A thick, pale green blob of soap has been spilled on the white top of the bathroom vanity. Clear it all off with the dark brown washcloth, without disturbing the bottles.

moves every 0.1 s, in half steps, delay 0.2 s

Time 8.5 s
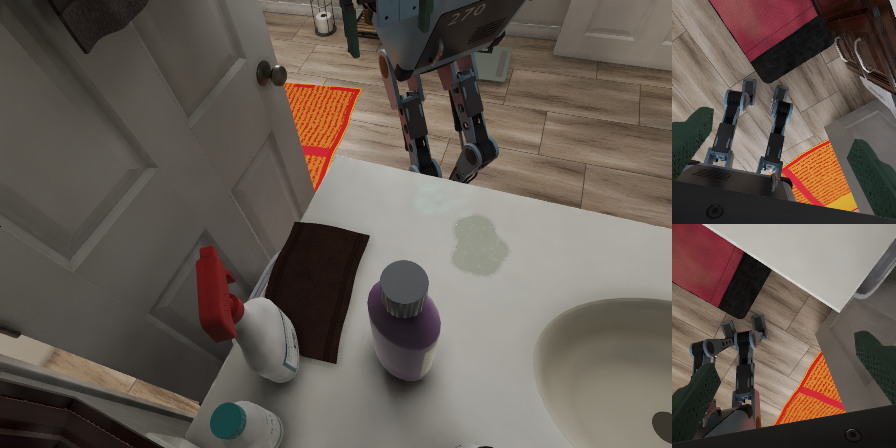C556 R513592396500600501407500462110e453553442 L586592421501600501407501463110e650571444

hold
R484508482498502499500 L502500499
R461518453491504499500 L504500499e508492506
R442526432486506496500 L508500498e511486509
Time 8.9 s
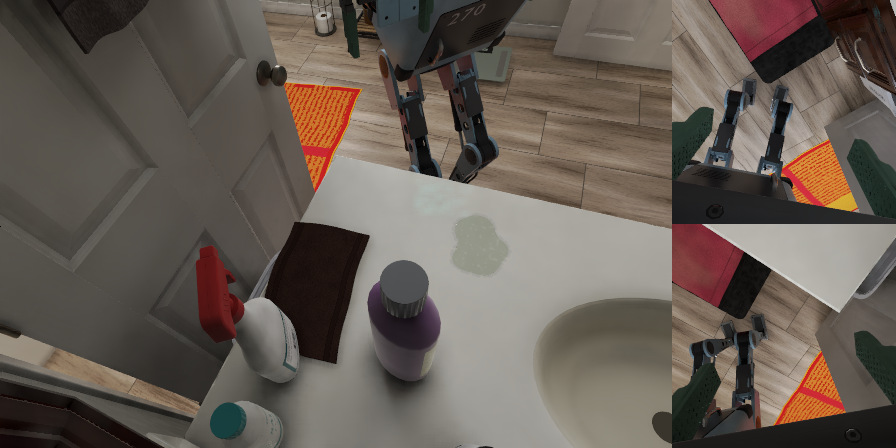C556 R512592395500600500407500463110e453553442 L586592421500600501407501463110e650572444

R434530426486506494500 L513500496e516486512
R431530425486506496500 L520500496e520490511
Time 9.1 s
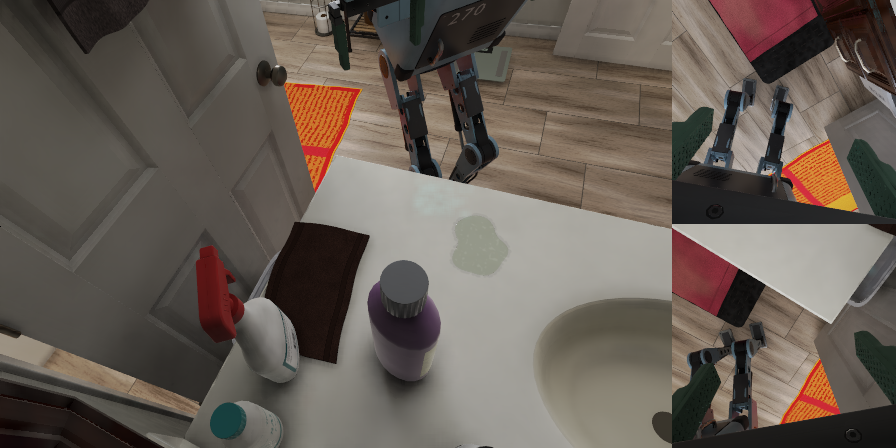C556 R507595389501600497407500464110e451556441 L586592421500600501407501463110e651571444

R432532420486508496500 L524498497e522490512
R431532419484508496500 L527500494e524484516
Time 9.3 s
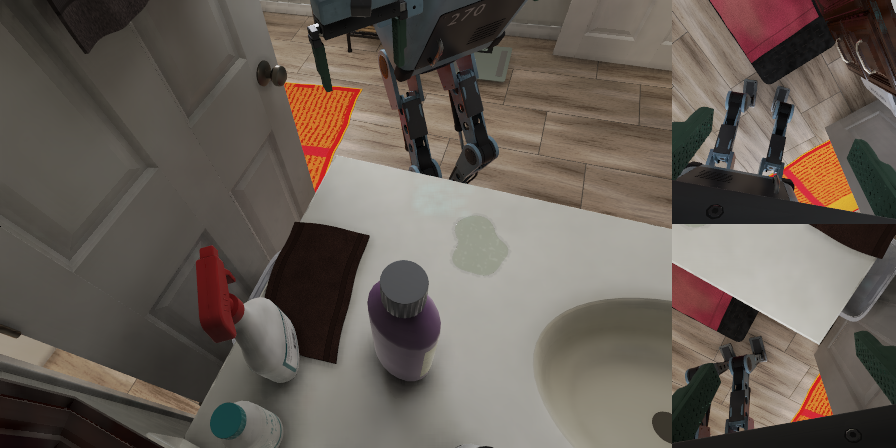C556 R502597383503600493406501466110e448562440 L587592421501600501407501463110e652569446

R430532421484506496500 L529502493e525480520
R430530421484506496500 L529498493e525478522
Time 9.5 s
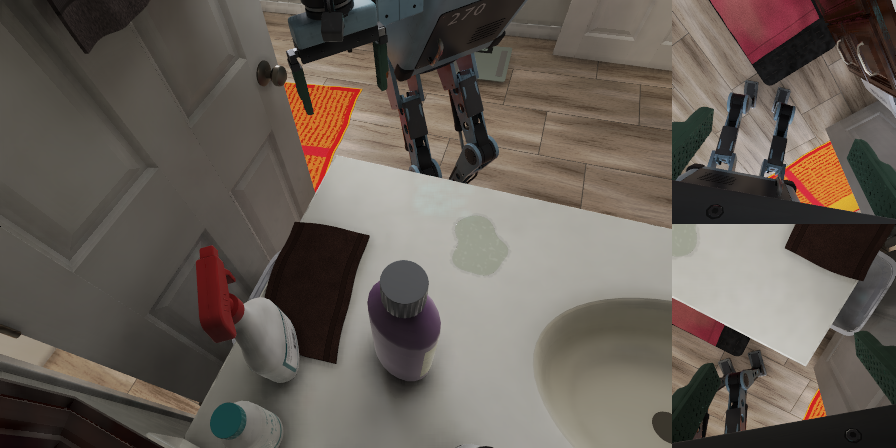C556 R492602372505599486405501469110e445568439 L591592420500600501407501463110e655568447

R432530422484508496500 L530498495e523478522
R432530422484508496500 L527500494e521482521
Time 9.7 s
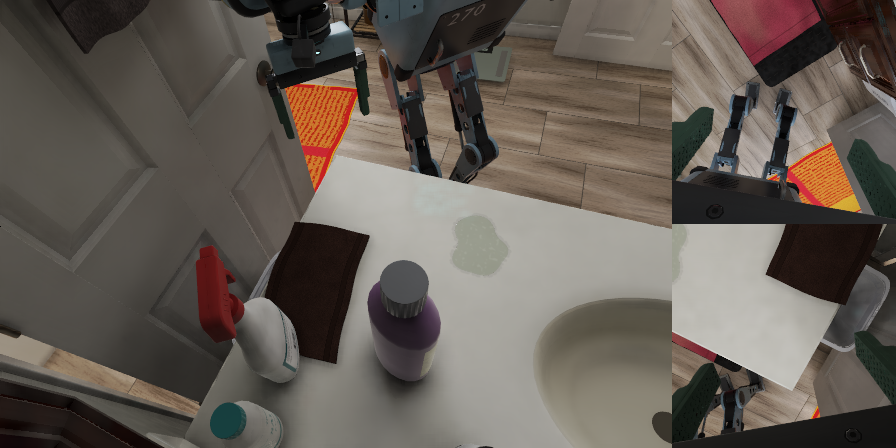C556 R485605364506598481404501471110e443573438 L594592419501600501407501463110e658566449

R432532420484506496500 L527500494e520488517
R432532420485506498500 L524500495e517490514
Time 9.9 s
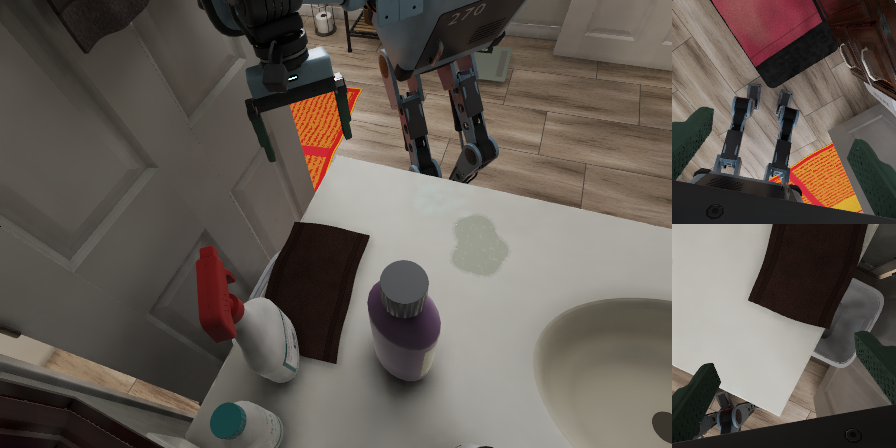C556 R477609356507597475403501474110e442577437 L597592419500600501407501463110e660564451

R432530420485508498500 L520500496e514492512
R434530422484508496500 L516500497e510490512
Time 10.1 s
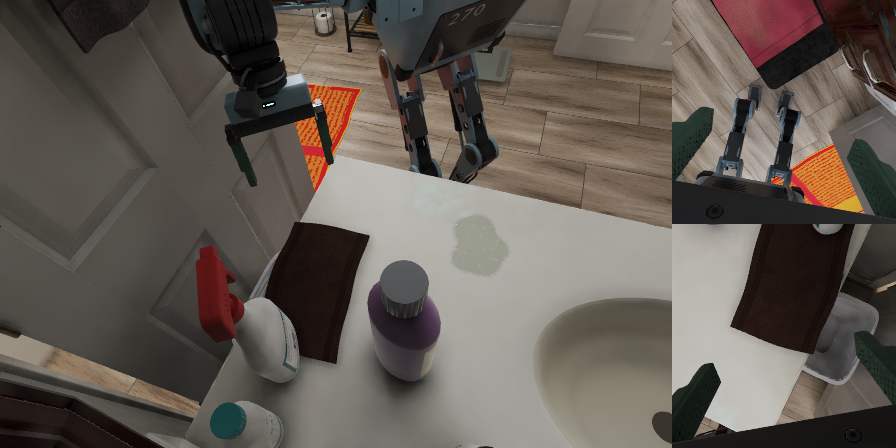C556 R470612347508595470403501476110e442579435 L600592418500600501407501463110e663562453

R440528428484506496500 L511500496e506486513
R456520446487504500500
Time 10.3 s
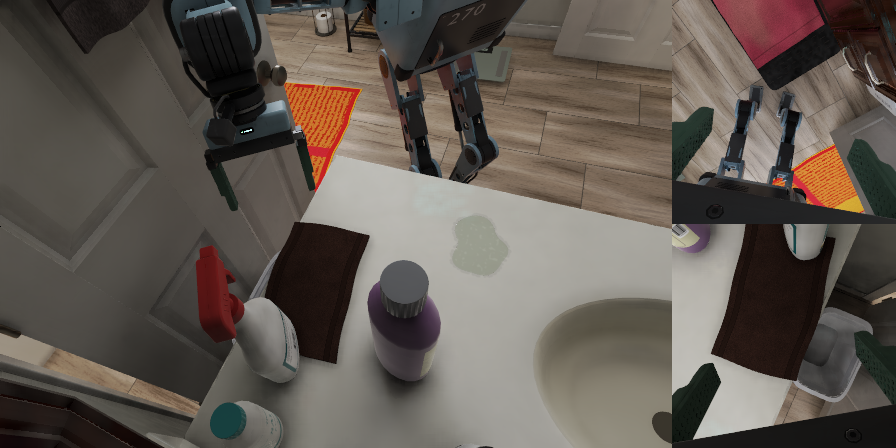C556 R464615341508594466402500478110e443580433 L602592418500600501407501463110e664561455

R480506475 L502500499
hold
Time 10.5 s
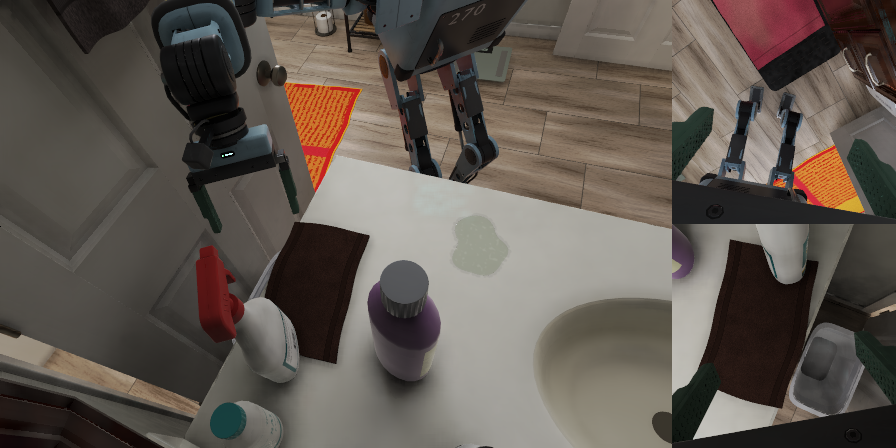C556 R456619332508591460402501481110e445580430 L603592417500600501407501463110e665560456

hold
hold
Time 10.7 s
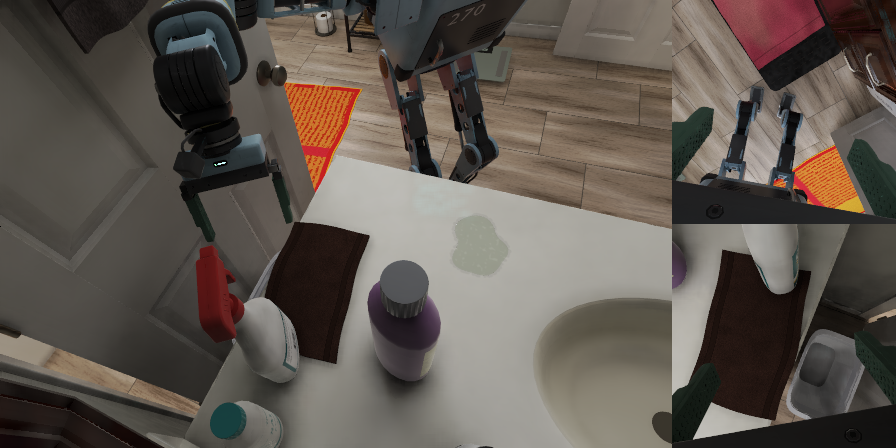C556 R455619330508591459402500481110e445580429 L603592417500600501407501463110e665560456

hold
hold
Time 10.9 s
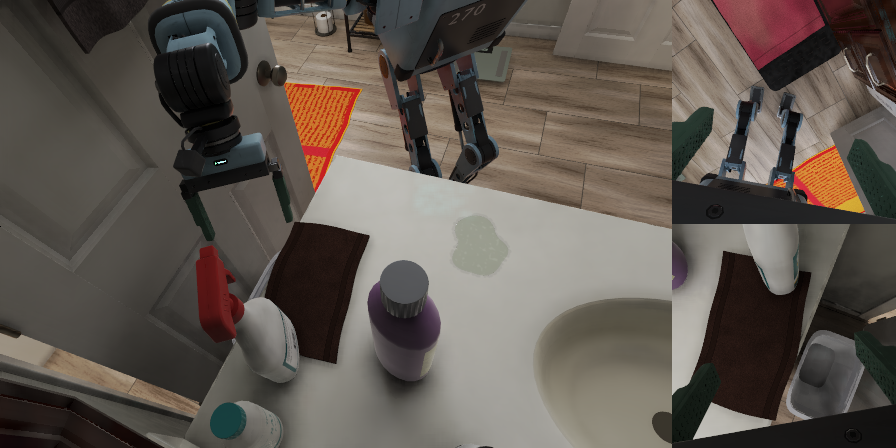C556 R455619330508591459402500481110e445580429 L603592417500600501407501463110e665560456

hold
hold
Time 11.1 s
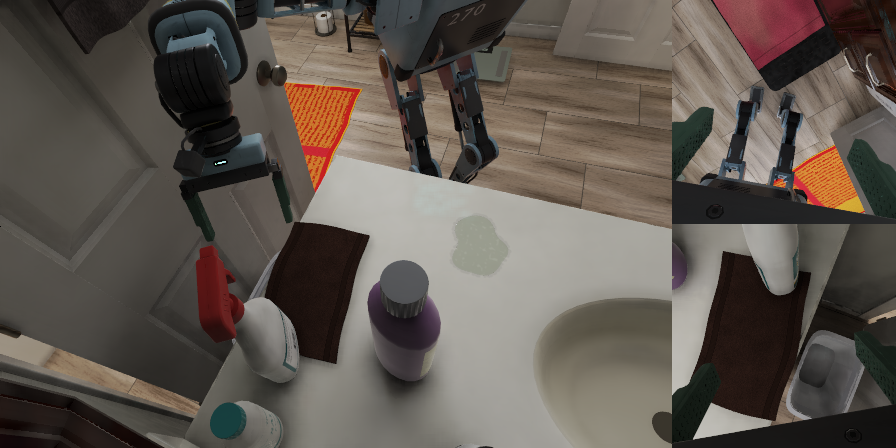C556 R455619330508591459402500481110e445580429 L603592417500600501407501463110e665560456

hold
hold
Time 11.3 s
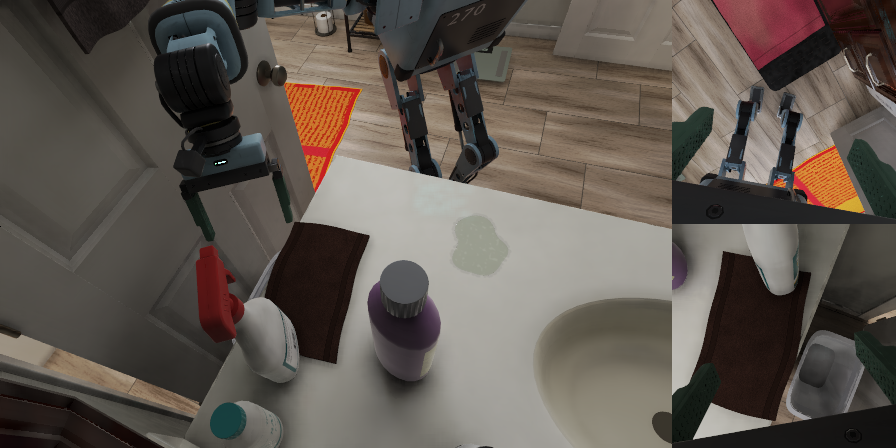C556 R455619330508591458402500481110e445580429 L603592417500600501407501463110e665560456

R501502498498500499497
R500510485487500498500
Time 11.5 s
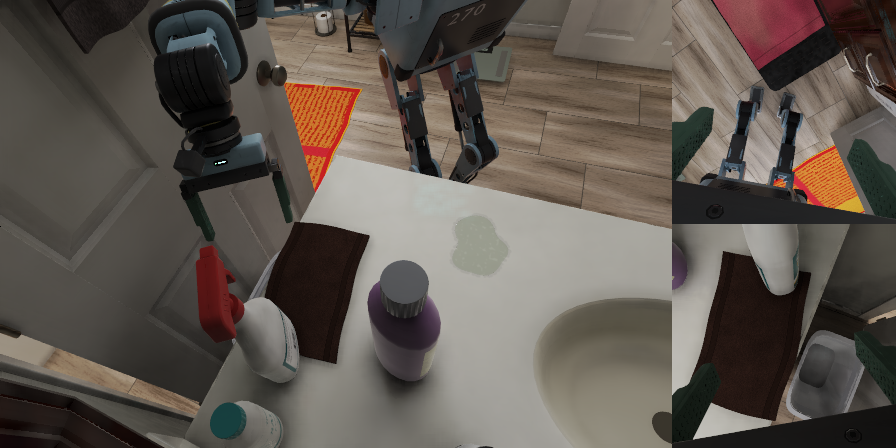C556 R455619330508591458402500481110e445580429 L603592417500600501407501463110e665560456

R498520473476502497494
R498528465471502494500
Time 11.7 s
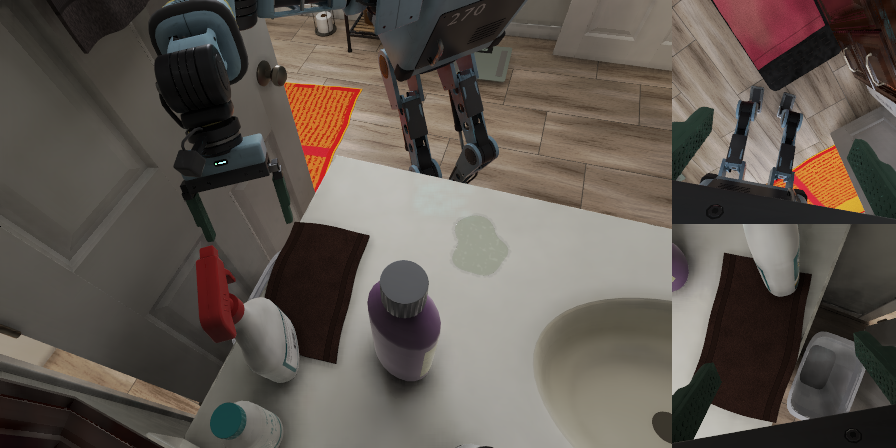C556 R455619329508590457402500481107e445580429 L603592417500600501407501463110e665560456

R501528462469500493500
R501526462467500493500
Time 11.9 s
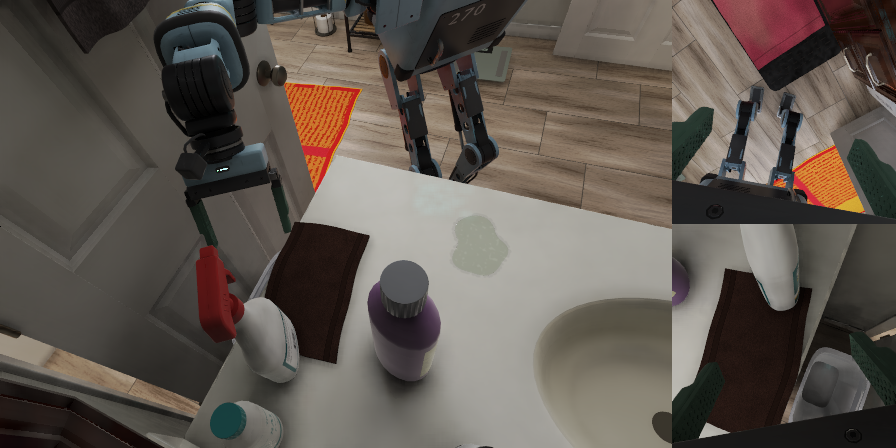C556 R455622326509585448402499482103e443584431 L603592417500600501407501463110e665560456

R500526460465502494494
R500528458465502494500
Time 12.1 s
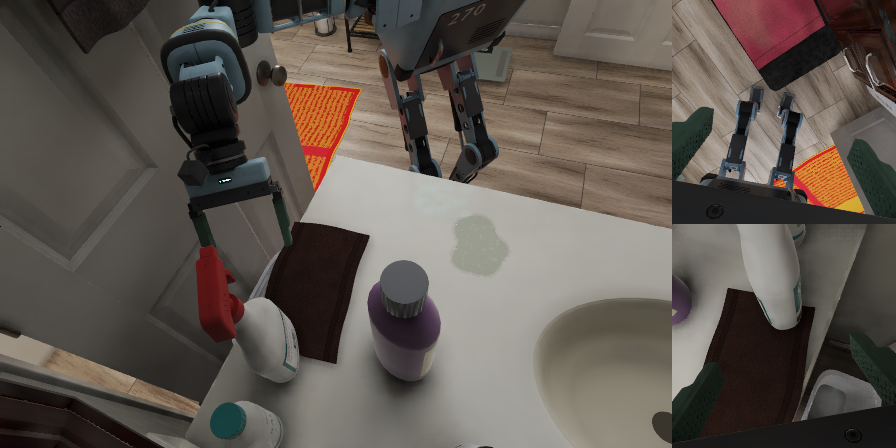C556 R455625322511578438402500482103e441590432 L603592417500600501407501463110e665560456

R502526458469500493497
R505526455471500494500
